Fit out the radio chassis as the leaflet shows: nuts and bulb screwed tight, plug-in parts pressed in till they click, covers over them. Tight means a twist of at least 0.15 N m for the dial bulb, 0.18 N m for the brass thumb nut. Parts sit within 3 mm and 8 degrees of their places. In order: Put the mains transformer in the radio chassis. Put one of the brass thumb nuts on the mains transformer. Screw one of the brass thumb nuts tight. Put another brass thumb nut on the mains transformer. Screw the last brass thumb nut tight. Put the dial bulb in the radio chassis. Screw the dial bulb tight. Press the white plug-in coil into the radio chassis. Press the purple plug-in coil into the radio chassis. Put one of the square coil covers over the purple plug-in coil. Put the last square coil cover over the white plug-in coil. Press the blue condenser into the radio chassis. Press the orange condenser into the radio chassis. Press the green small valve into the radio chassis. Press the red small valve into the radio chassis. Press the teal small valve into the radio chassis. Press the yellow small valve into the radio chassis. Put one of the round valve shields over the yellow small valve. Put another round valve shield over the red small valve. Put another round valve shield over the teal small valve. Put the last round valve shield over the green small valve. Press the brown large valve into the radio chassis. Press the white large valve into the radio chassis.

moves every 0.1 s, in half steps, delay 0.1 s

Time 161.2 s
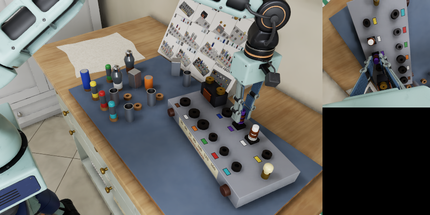C541 R555620384501600500409501459021e469528386

R500524500
R500526500
R500530500
R500534500
hold
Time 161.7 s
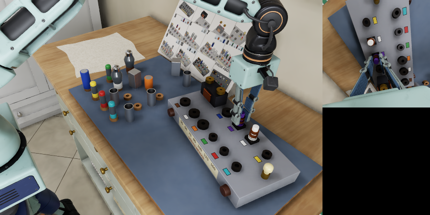C541 R555620384502600501409502459021e470528386

R500530500
R500516500
R500502500
R500496500
R500494500
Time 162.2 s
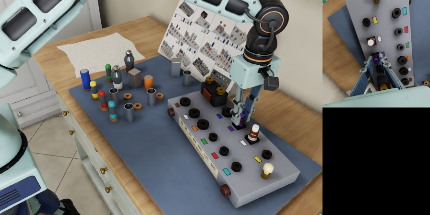C541 R555620384501600501409501459021e469528386

hold
hold
R500496500500500502517
R500498500
hold
hold
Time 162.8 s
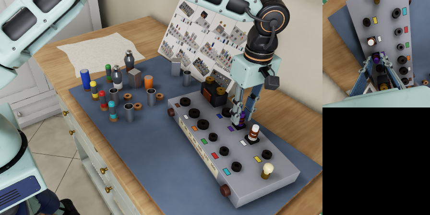C541 R555620384501600501409501459038e470528386

hold
hold
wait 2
R500484500
R498462502
R496438508500498500500
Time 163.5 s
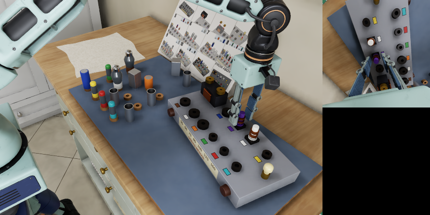C541 R555617384500600501409501459038e469526385

R493428516500494500516
R482442535500488500500
R471466559500480500500
R460492580498472500500e464490534
R455506590500470500500e462494538
